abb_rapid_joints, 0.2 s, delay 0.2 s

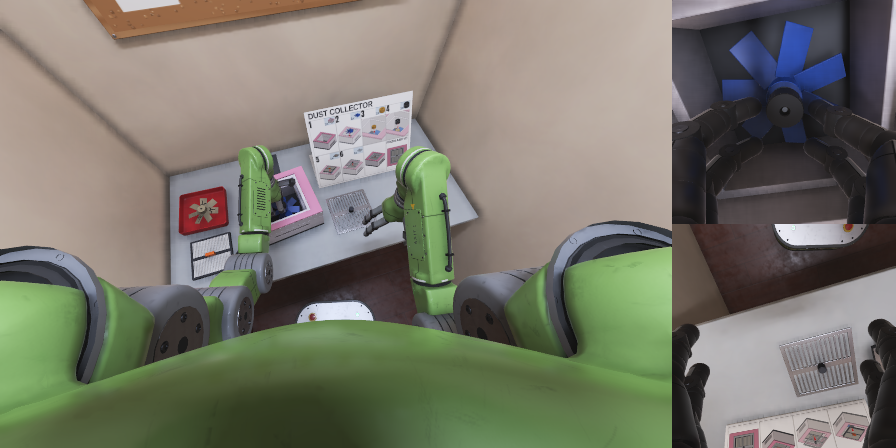R joints -5 -57 89 86 105 165 20, 347 -175 1032, 0 0 -100, 0 100 0, 126, tips 18 -74 147, 18 74 147, -18 74 147, -18 -74 147. L joints 0 11 14 80 132 132 141, 521 201 874, 0 0 -100, -98 -18 0, 35, tips 18 26 146, 18 -26 147, -18 -25 146, -18 25 147. Torso joints 800. Base. Camera 92 -3 1624, 41 -2 -91, -5 -100 0
T_ROB_R: MoveAbsJ [-4.8,-56.7,89.3,85.7,104.7,165.0,19.6], vmax, fine, tool0;
T_ROB_R: g_MoveTo 126.1;
T_ROB_R: Set_thumb [18.4,-73.8,146.7];
T_ROB_R: Set_index [18.4,73.7,146.7];
T_ROB_R: Set_middle [-18.4,73.7,146.7];
T_ROB_R: Set_ring [-18.4,-73.7,146.7];
T_ROB_L: MoveAbsJ [0.5,11.0,14.0,79.9,131.6,132.1,141.3], vmax, fine, tool0;
T_ROB_L: g_MoveTo 35.5;
T_ROB_L: Set_thumb [18.2,26.0,146.3];
T_ROB_L: Set_index [18.4,-25.5,146.6];
T_ROB_L: Set_middle [-18.4,-25.4,146.5];
T_ROB_L: Set_ring [-18.4,25.4,146.6];
Set_torso [799.7];
Set_base [0.0,0.0,0.0];

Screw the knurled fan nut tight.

T_ROB_L: MoveAbsJ [0.4,10.7,13.4,81.0,131.2,132.7,151.2], vmax, fine, tool0;
T_ROB_L: g_MoveTo 35.7;
T_ROB_L: Set_thumb [18.2,26.6,146.2];
T_ROB_L: Set_index [18.4,-25.6,146.6];
T_ROB_L: Set_middle [-18.4,-25.7,146.5];
T_ROB_L: Set_ring [-18.4,25.7,146.6];
